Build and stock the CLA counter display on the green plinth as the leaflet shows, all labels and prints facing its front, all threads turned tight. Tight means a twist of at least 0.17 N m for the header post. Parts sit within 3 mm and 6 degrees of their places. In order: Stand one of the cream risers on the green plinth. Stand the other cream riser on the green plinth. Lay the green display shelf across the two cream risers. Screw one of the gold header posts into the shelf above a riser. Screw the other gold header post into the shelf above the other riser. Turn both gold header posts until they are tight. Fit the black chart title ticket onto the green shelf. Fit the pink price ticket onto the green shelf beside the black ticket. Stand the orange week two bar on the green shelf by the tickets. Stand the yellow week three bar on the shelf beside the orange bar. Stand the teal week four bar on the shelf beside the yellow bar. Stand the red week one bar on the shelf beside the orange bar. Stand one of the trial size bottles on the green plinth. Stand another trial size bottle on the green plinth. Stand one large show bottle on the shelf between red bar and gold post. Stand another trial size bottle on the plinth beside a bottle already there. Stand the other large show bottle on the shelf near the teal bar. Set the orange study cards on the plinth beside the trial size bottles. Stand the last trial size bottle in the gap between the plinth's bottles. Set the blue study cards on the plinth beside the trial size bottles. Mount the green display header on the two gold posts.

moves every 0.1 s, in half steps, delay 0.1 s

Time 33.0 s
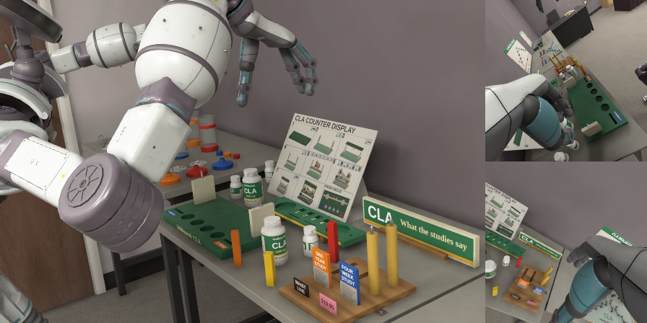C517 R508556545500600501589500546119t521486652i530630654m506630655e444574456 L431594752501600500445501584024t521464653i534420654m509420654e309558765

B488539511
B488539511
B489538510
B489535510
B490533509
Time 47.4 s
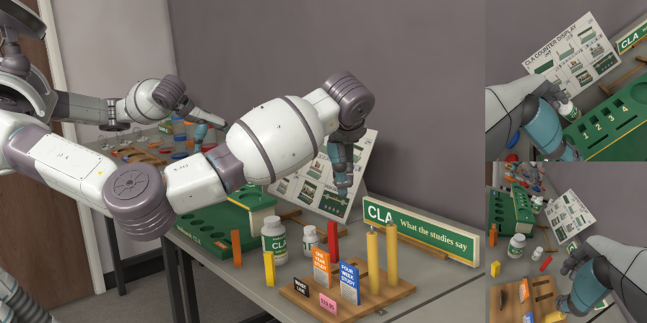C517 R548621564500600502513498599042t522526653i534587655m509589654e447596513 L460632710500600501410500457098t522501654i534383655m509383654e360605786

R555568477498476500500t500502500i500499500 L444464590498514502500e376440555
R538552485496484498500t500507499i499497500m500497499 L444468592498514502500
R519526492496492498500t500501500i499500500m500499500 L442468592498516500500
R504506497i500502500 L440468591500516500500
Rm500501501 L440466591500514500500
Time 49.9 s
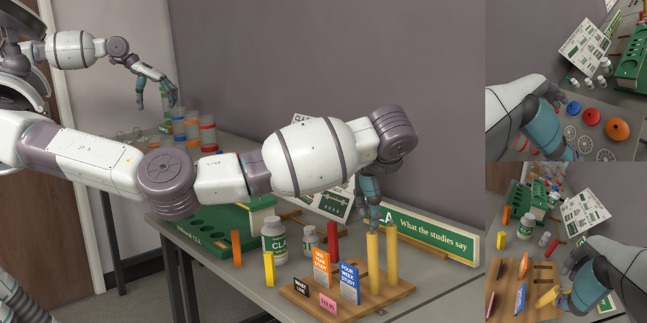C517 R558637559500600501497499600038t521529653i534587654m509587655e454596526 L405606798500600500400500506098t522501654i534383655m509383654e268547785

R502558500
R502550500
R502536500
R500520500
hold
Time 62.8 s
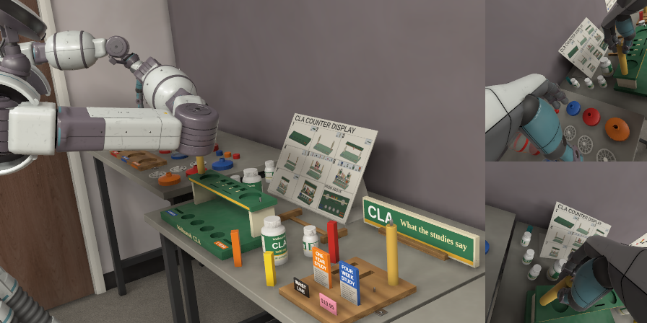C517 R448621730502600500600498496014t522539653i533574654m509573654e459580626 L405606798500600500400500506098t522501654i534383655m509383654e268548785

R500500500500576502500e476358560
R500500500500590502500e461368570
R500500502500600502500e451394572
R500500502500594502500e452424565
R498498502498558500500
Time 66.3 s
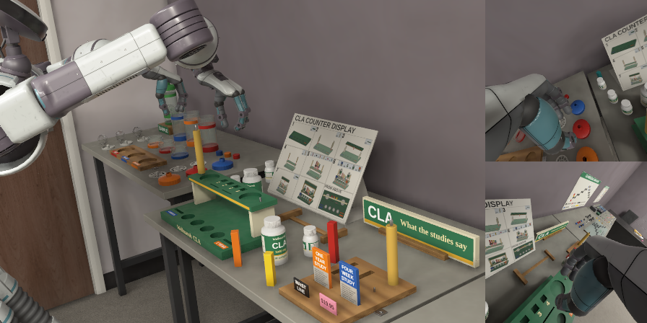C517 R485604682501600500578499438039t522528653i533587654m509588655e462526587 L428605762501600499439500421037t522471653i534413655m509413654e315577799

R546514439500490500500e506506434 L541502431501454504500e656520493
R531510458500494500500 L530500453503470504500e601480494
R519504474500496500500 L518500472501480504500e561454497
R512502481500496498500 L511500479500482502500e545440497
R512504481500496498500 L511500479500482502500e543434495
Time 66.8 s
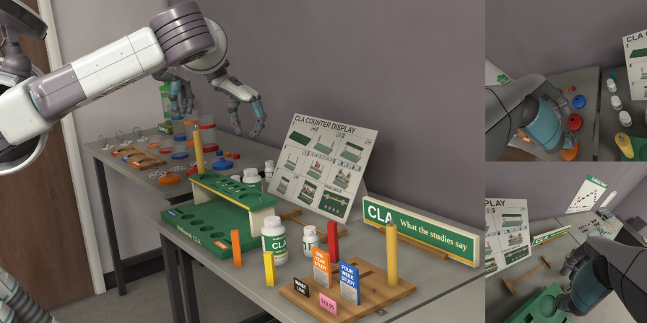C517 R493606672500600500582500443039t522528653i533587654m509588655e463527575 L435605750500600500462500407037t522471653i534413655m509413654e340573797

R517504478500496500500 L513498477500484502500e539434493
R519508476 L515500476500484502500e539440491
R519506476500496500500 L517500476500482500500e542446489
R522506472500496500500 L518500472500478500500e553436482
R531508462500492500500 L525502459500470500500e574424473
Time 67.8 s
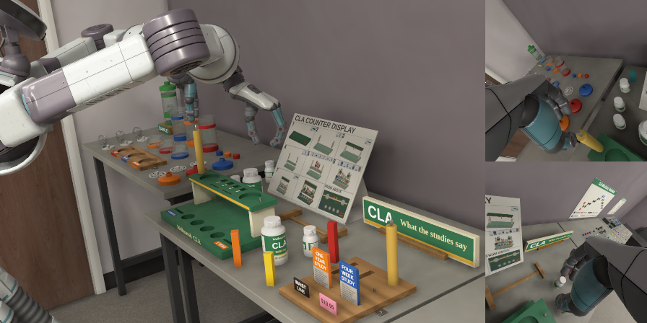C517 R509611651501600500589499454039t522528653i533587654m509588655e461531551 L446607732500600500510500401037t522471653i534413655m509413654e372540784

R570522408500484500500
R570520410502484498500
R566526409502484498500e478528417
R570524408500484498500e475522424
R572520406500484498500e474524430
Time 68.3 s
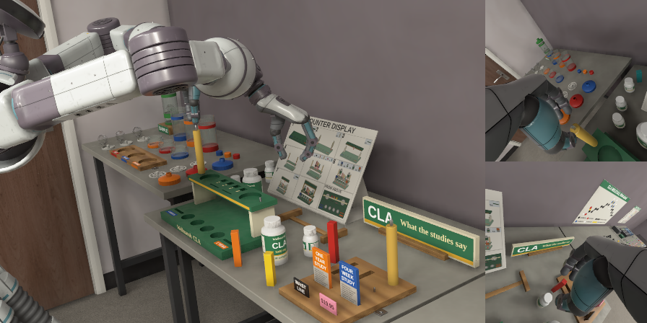C517 R526617627500600500594500467039t522528653i533587654m509588655e456537530 L447607730500600500516500401037t522471653i534413655m509413654e374539783

R572522406500484500500e474528434 Le500496498
R570524408502484500500e475530438
R570522408502484498500e476526447
R570528408500486498500e478530451
R572522408500484498500e481526459
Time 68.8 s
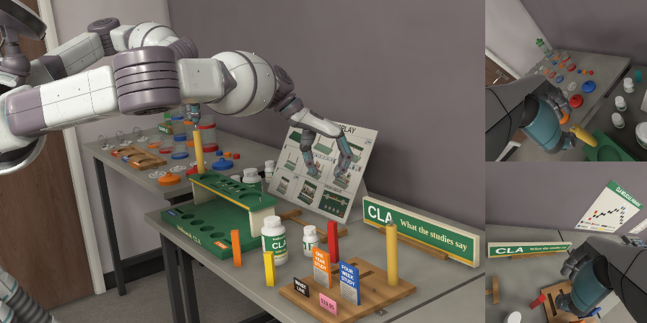C517 R544622603500600500598500481039t522528653i533587654m509588655e450544516 L447607730500600500516500401037t522471653i534413655m509413654e374538783

R570528408500484500500e484528466
R572526408502484498500e486526470
R570526410502486498500e491526479
R569526412500486498500e496524487
R563528417500486498500e499526492
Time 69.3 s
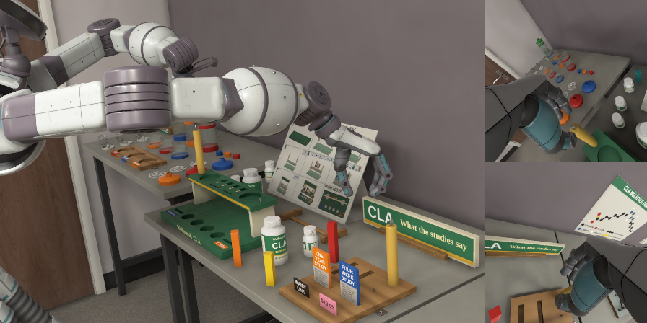C517 R562628580500600500600500494039t522528653i533587654m509588655e447551510 L447607730500600500516500401037t522471653i534413655m509413654e374538783

R553528432500488498500e500522496
R538520452500492498500
R521510476500496498500
hold
hold
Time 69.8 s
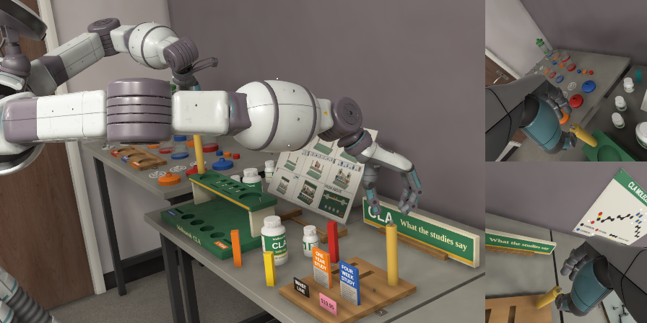C517 R572634567500600500600500503039t522528653i533587654m509588655e448554510 L448607730500600500516500401037t522471653i534413655m509413654e374539783

hold
R498520500 L500520500e500486496
R500540500 L502540500e505478491
R500558498 L502554502e508472487
R500560498 L502556502e510466483
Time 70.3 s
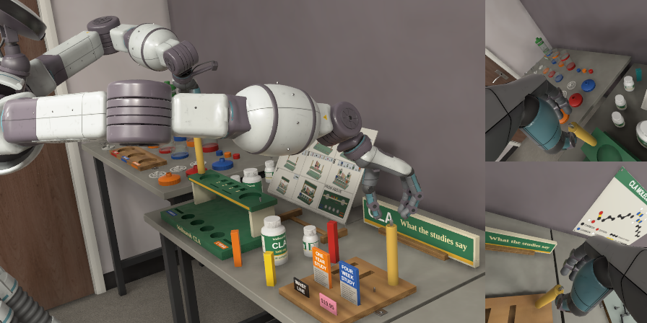C517 R572638567501600500600499502039t522528653i533587654m509588655e449557510 L447612730500600500516500401037t522471653i534413655m509413654e375535781

R498552500 L500548502e508466485
R500534502 L500534500e507482491
R498520500 L498518502e504498497
Le500504502
hold
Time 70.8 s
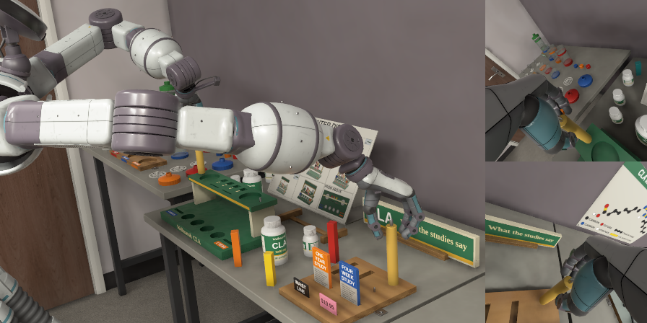C517 R572648566501600500600499502039t522528653i533587654m509588655e449560511 L448622730500600500516500401037t522471653i534413655m509413654e376531779

hold
Rt500503500i500499500m500498500 L500502498500500502500
Rt500506500i500496500m500495500
Rm500495500 L500500500
Rt500505500i500496500m500494500
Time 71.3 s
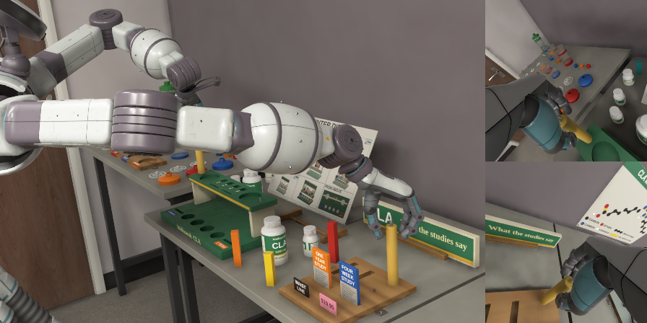C517 R572648567501600500600499502032t522532653i533585654m509584655e449560511 L447622730499600500516500401037t522471653i534413655m509413654e377532779

Rt499504500i500496500m500495500
Rt499504500i500496500m500494500
Rt500504500i500496500m500494500
Rt500505500i500496500m500494500
Rt500500499i500496501m500499500
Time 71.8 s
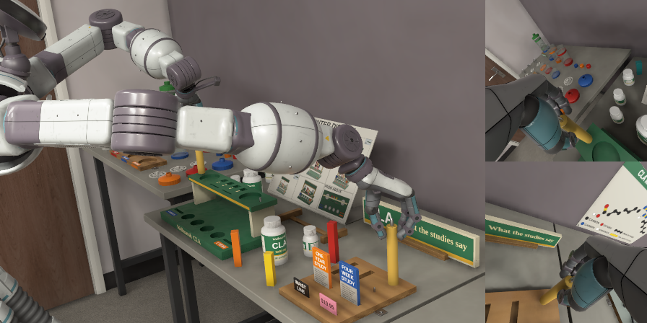C517 R572648567501600500600499502019t521538654i533579654m509576655e449560511 L447622730499600500516500401037t522471653i534413655m509413654e377532779

Rt500499499i500496500
Rt501512497i500496498m500494497
Rt502523494i499493497m500489496
R500496500t502523493i499493497m500489495
R500474502i498491497
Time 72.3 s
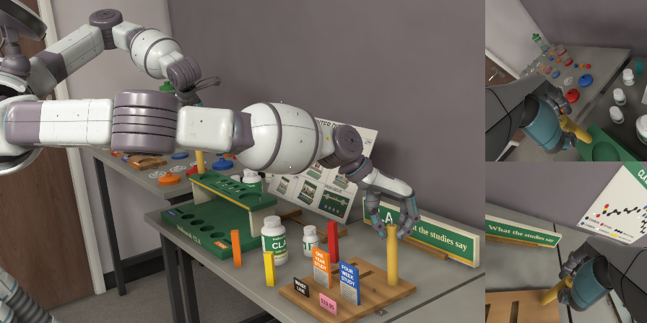C517 R572648567501600500600499502015t522541653i534577654m509574655e449560511 L447622730499600500516500401037t522471653i534413655m509413654e377532779

R498448504500498500500t501519494
R483422520500490500500t501520493i498490497m499489495e486468484
R465414536500480500500t502522493m499488495e481466477
R449418556500470500500t502525491i498488496m499487494e475468473
R439432567500464500500t502527490i498487495m499485493e481478477
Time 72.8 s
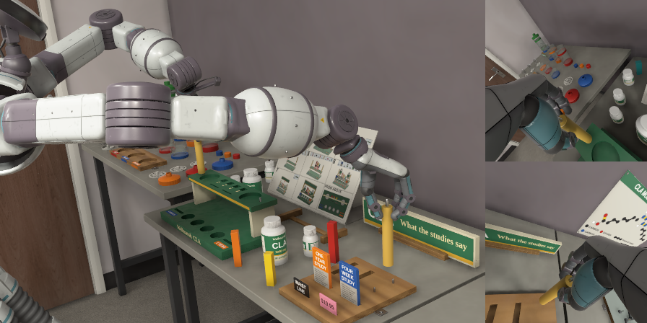C517 R567633572502600500599499512014t522541653i534577654m509574655e445553506 L447622730499600500516500401037t522471653i534413655m509413654e377532779

R435448572500460502500e480482479
R434458574500458502500e488488486
R432466576502458502500e491488491
R432470576502460502500
R432470574502460502500
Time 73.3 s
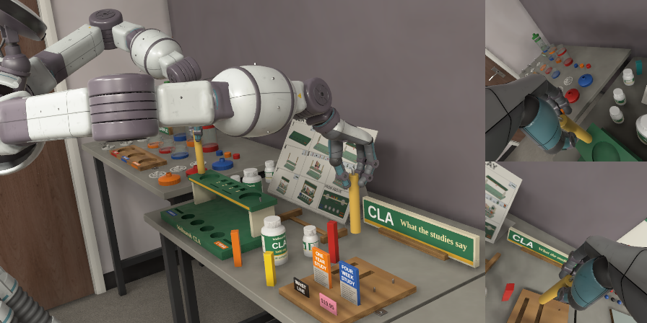C517 R551621591502600500589499545014t522541653i534577654m509574655e442550503 L447622730499600500516500401037t522471653i534413655m509413654e377532779

R432474574500458502500
R432478574500458502500
R432480576502460502500e507498509
R432484576502460502500e508492513
R432484576502458502500
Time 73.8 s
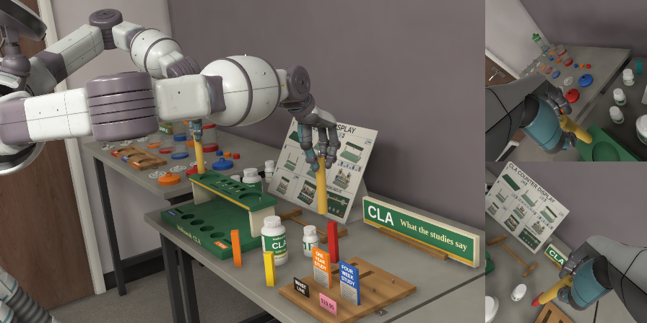C517 R534615610502600500568499573014t522541653i534577654m509574655e443549504 L447622730499600500516500401037t522471653i534413655m509413654e377532779

R434484574502458502500
R432494574500460504500
R434492574500460502500e522498531
R432494576500458502500e524496535
R432498576502458502500e526502537
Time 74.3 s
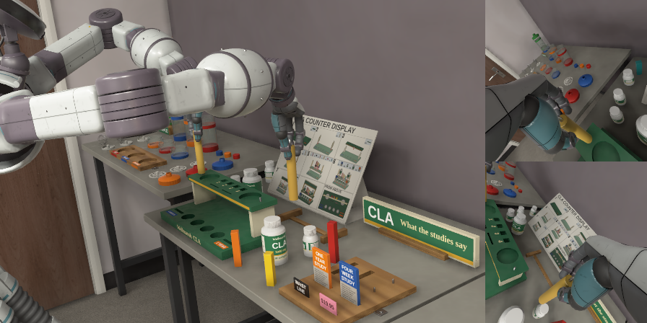C517 R517612629502600500538500593014t522541653i534577654m509574654e448549511 L447622730499600500516500401037t522471653i534413655m509413654e377531779

R432498576502460502500
R432508574500460502500
R437512571500462502500
R451520556502470502500
R467526538502480502500e518512531
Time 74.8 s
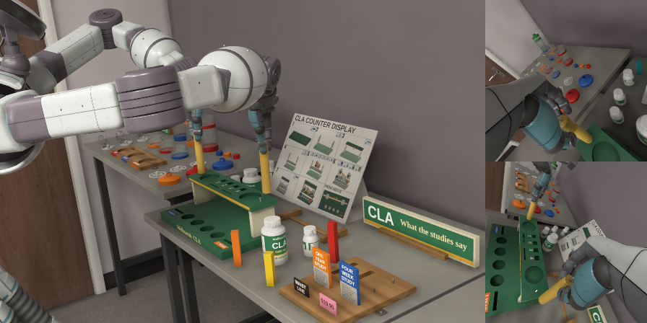C517 R501613648501600500504500600014t522541653i534577654m509574654e454552521 L447622730499600500516500401037t522471653i534413655m509413654e377531779

R484520518500490500500
hold
hold
hold
R500502496502500498500
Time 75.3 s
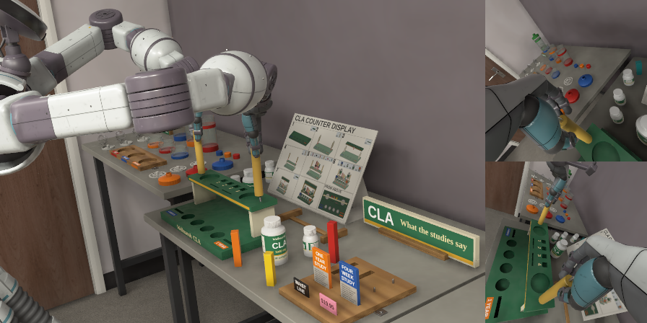C517 R497616651501600500497500600014t522541653i534577654m509574654e456552523 L447622730499600500516500401037t522471653i534413655m509413654e377532779

R501504494504500497500
R500508496
R498508498
R498510500
R500510500
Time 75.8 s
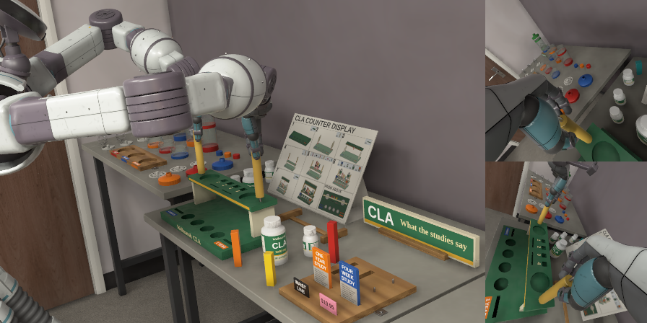C517 R498618650503600502497498600014t522541653i534577654m509574654e455554521 L447622730499600500516500401037t522471653i534413655m509413654e377532779

R500508500
hold
hold
hold
R500504502t500526490
R500508502
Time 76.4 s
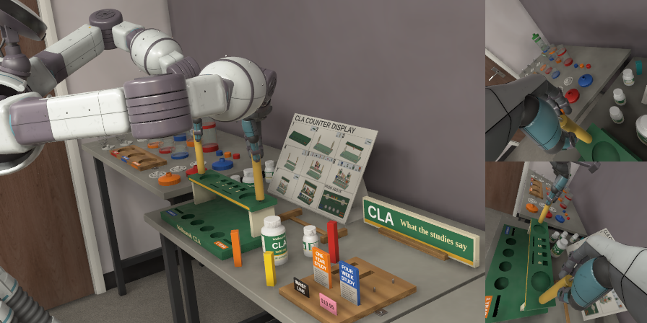C517 R498619650503600502497498600014t522541653i534577654m509574654e455554521 L447622730499600500516500401037t522471653i534413655m509413654e377532779

hold
R500502500
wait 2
Lt500496500i500503500m500503500
Lt500495500i500505500m500505500
Lt500495500i500505500
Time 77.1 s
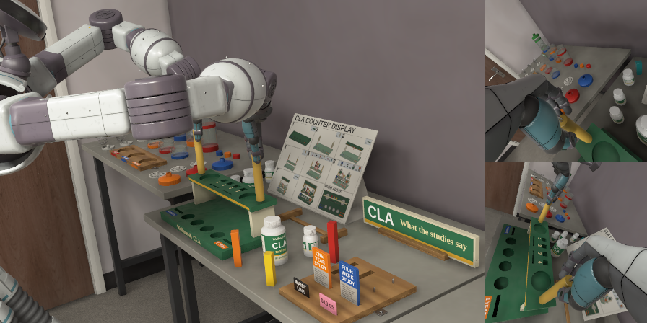C517 R498620651503600502497498600014t522541653i534577654m509574655e455555521 L447622730499600500516500401034t522469653i534415655m509414654e377532779

Lt500496500i500505500m500505500
Lt500496500i500505500m500505500
Lt500496500i500505500m500505500
Lt500496500i500505500m500505500
Lt500496500i500505500m500505500
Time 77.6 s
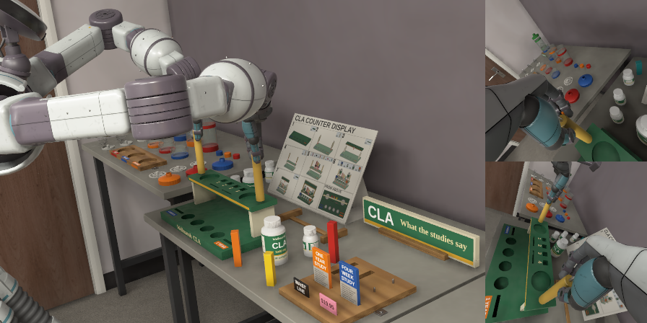C517 R498620651503600502497498600014t522541653i534577654m509574655e455555521 L447622730499600500516500401020t522462653i534423655m509422654e377532779

Lt500499500i500501500m501500500
Lt500489497i499505498m500504498
Lt502478493i498509497m499509496
Lt503471489i498514495m499513494
R500500500500514500500 L500500500500514500500
R500500500500536500500 L500500500500538500500t503472490i498514495m499514494
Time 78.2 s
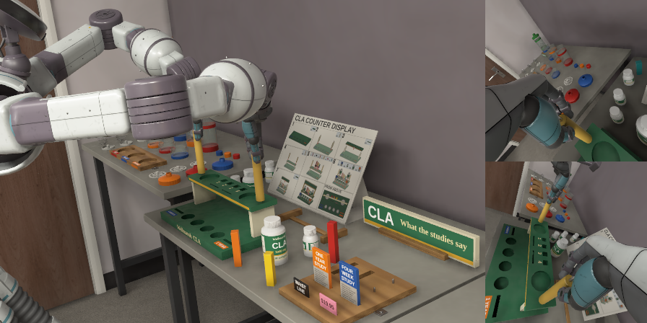C517 R498620651503600502498498600014t522541653i534577654m509574655e455554521 L447622730499600500515500401014t522459653i534425654m509424654e376532779

R498500498500554500500e486456484 L498500500500556500500i497514495e457496523
R496500500500562500500 L498500502500562498500
R496500500502562500500 L500500502498562498500
R498500500502562500500e497500494 L500500502498562500500e433514534
R500500500500562500500e504534497 L500500500498562500500
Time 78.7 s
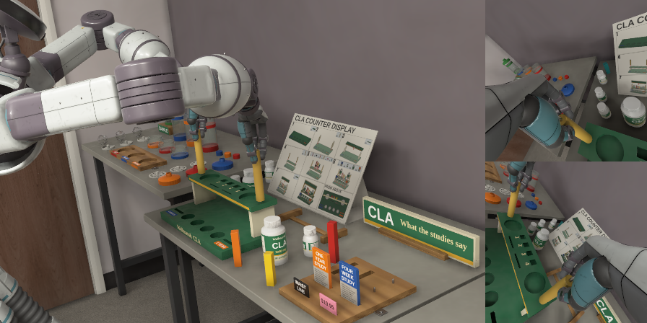C517 R497620650502600501545498589014t522541653i534577654m509574655e452547518 L447622730499600500467500406013t522459653i534426654m508425654e364533786

R502500500500564500500e511546505 L500500500498564498500
R500498500500570500500 L500500500498572498500e411528535
R498498502500578500500 L500500502498578498500
R500498504500582500500 L500500504498582498500e399536532
R499500506500584500500 L500500504496584498500
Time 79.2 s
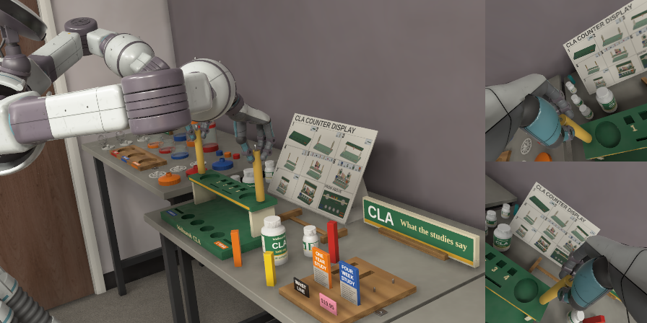C517 R497620650502600501588498547014t522541653i534577654m509574654e456552524 L448622730498600501418499443013t522459653i534426654m508425654e343539794

R500498504500586500500e534490583 L500500502496586500500
R500498504498582500500 L500500502496582500500
R501498504498574500500e528486582 L502500502496576498500
R502500502498570502500 L500500502496572498500
R500498502498568502500 L500500500498568500500
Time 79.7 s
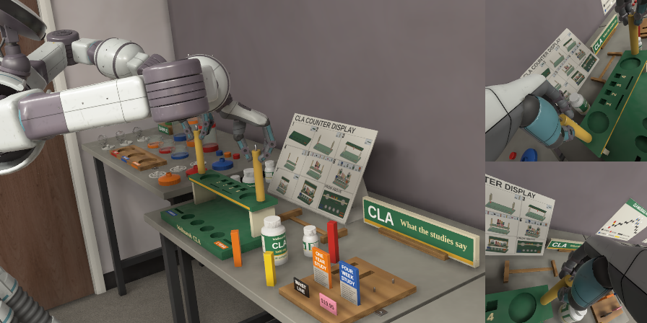C517 R497620651502600502598498479014t522541653i534577654m509574654e464550543 L447622730499600501401499510013t522459653i534426654m508425654e328546797

R500498502498566502500e519490577 L502500502498566500500e495528507
R500498504498566502500e510458578 L504500500496566500500e501542504
R500498504498566502500e504436581 L502500502496566500500e511546505
R500500504498568502500e498426584 L500500502498568500500e524542503
R502500502498572502500e492422584 L500500502498572502500
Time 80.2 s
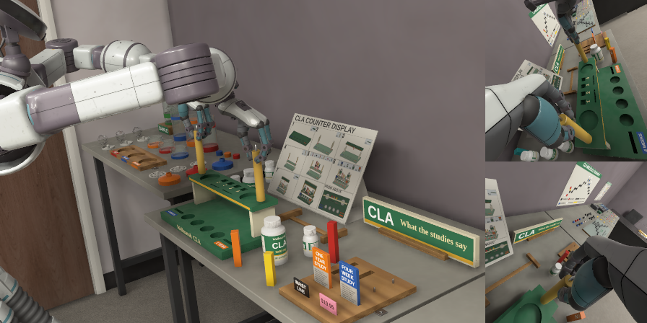C517 R497620652501600501570500428014t522541653i534577654m509574654e466540562 L447622730500600501423500564013t522459653i534426654m508425654e329555798

R502500502498576502500e487424585 L502500500498578502500
R502500500500586502500e481426590 L504500499498586502500
R504500500500592502500e479436584 L502500500500594502500
R504498502500570502500e484458563 L502500500500602502500
R502498502500534502500 L502500498500610502500
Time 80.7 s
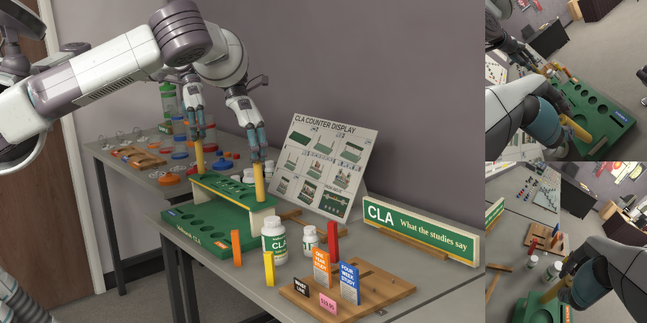C517 R497620652502600500505500400014t522541653i534577654m509574654e462524582 L447622731501600500486500599013t522459653i534426654m508425654e347556796

L502500496500614504500
L502500496501614504500e616496460
L502500496504614502500e608478455
L500500498504616502500e594474455
L500500500504616502500e584480456
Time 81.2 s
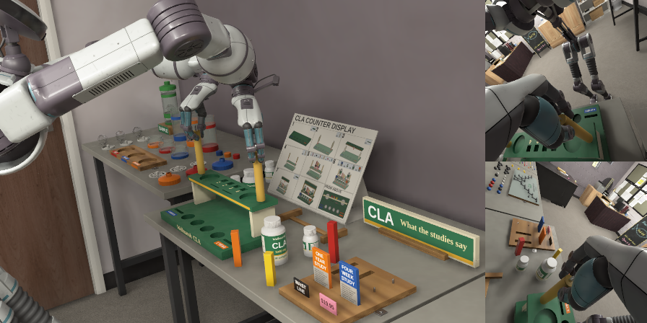C517 R497620652501600500497500400014t522541653i534577654m509574654e462524583 L448622730501600499576500565013t522459653i534426654m508425654e372554786

L500500498504614502500e572454455
L500500498504614502500e556426455
L500500498504614502500e541422459
L500500498504584500500t501473490e524440471
L498500500502540500500
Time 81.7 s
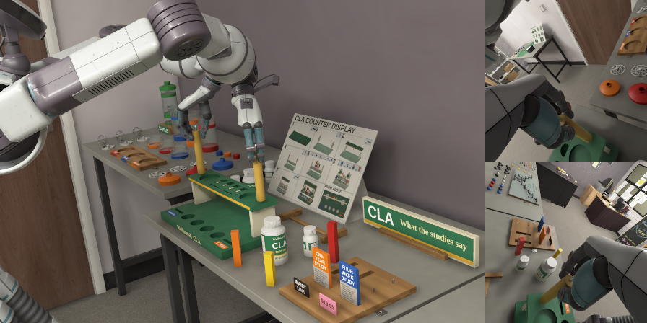C517 R497620652501600500497500400014t522541653i534577654m509574654e462524583 L448622730500600498596500472013t522459653i534426654m508425654e384541777

hold
hold
hold
hold
R500498498
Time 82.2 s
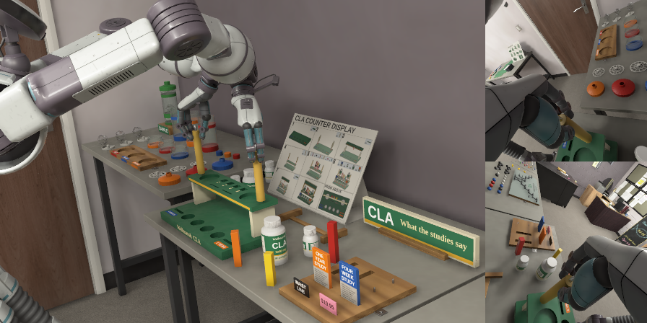C517 R497620652501600500498500400014t522541653i534577654m509574654e462524583 L448622730500600499593500464013t522459653i534426654m508425654e384539777

R500498498
hold
hold
R500498500500504500500t500517495i499492498m499490496 L500500500500502500500t501482494i498509497m500509496
R500498500500506500500t500504499i500498499m500497499 L500500500500506500500t500496499i500502499m500502499
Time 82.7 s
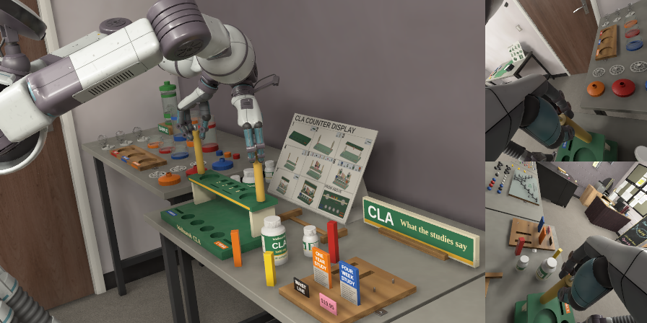C517 R497620652501600500497500400014t522541653i534577654m509574655e462524583 L448622730500600499593500464014t522459653i534426654m508425654e385539777

R502498500500508500500t500499500i500501500m500501500 L500500500500508500500t500501500i500499500m500499500
R502498500500508498500 L498500500500510500500
R500498500500508498500t500500499i499501500m500501500e497492510 L498500500502508500500i500499500m500499500
R500498500500500500500t500500499i500501500e493484507 L500500500502500500500t499500500m500499500e502494496
R500498500500464500500t500497500i500504500m500504500e491476495 L500500500500462500500t499503500i500497500m500496500e498498502
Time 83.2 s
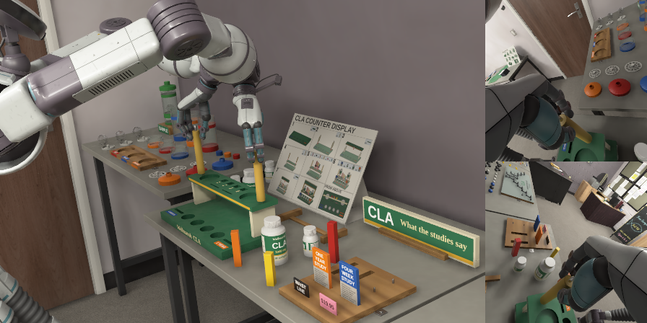C517 R497619652501600500491500400019t521538653i534579654m509576655e461523584 L447622730499600500591501459018t523461653i534423654m508423654e385539776

R498500500500422500500t500492500i500508500m500510499 L500500500500420500500t499508500i499492500m500492500
R496500500500396500500m500511499e486466450 L500500500500396500500t499509500i499491500m500492500e474514517
R496500500500392500500t500496500i500504500m500506499 L500500500498392500500t499505500i500495500m500496500
R496498498500392498500i500500501m500501500e484470421 L500498500498390500500t500501500e446512532
R497498496502392498500i500498501m500498501 L498498500498390500500
